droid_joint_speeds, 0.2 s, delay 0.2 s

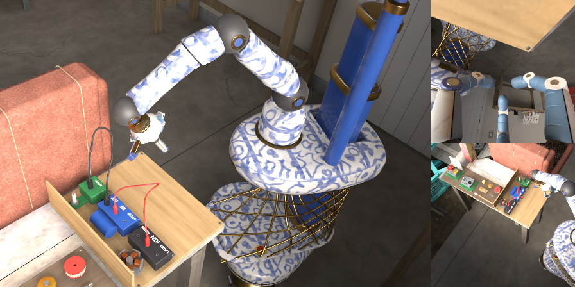R joints -6 39 3 90 -21 82 88, 462 -24 807, -42 -38 -82, 39 -90 22, 33, tips 0 -24 133, 21 12 133, -21 13 133. Torso joints 390. Camera 704 959 1787, -29 -66 -70, -95 30 11

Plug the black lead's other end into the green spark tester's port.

[-0.01, -0.01, -0.01, 0.02, -0.02, 0.00, 0.02, 0.77, 0.000, 0.000, 0.000, 0.000, 0.000, 0.000, 0.000, 0.000, 0.000, 0.000]
